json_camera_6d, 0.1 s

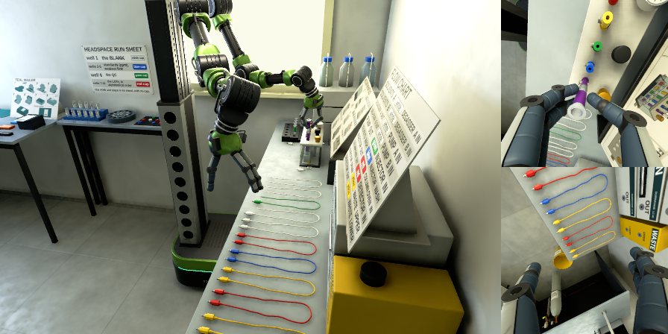R -46 49 839, 16 97 19, 85 -4 -53, 126, tips 0 -75 146, 12 74 147, -12 74 147. L 282 -198 1535, -7 89 44, 100 6 2, 10, tips 0 12 143, 12 -17 145, -12 -14 146. Base. Camera 757, -3 -88 -47
{"right": {"position": [-0.046, 0.049, 0.839], "rotation": [0.506, -0.245, 0.827, 0.847, -0.040, -0.530], "gripper": 0.126, "thumb": [0.000, -0.075, 0.146], "index": [0.012, 0.074, 0.147], "middle": [-0.012, 0.074, 0.147]}, "left": {"position": [0.282, -0.198, 1.535], "rotation": [0.014, -0.444, 0.896, 0.998, 0.065, 0.017], "gripper": 0.010, "thumb": [0.000, 0.012, 0.143], "index": [0.012, -0.017, 0.145], "middle": [-0.012, -0.014, 0.146]}, "base": [0.000, 0.000, 0.000]}

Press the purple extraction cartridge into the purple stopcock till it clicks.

{"right": {"position": [-0.047, 0.048, 0.839], "rotation": [0.506, -0.244, 0.827, 0.847, -0.041, -0.530], "gripper": 0.126, "thumb": [0.000, -0.075, 0.146], "index": [0.012, 0.074, 0.147], "middle": [-0.012, 0.074, 0.147]}, "left": {"position": [0.282, -0.198, 1.536], "rotation": [0.014, -0.443, 0.896, 0.998, 0.063, 0.015], "gripper": 0.028, "thumb": [0.000, 0.021, 0.145], "index": [0.012, -0.024, 0.146], "middle": [-0.012, -0.025, 0.147]}, "base": [0.000, 0.000, 0.000]}
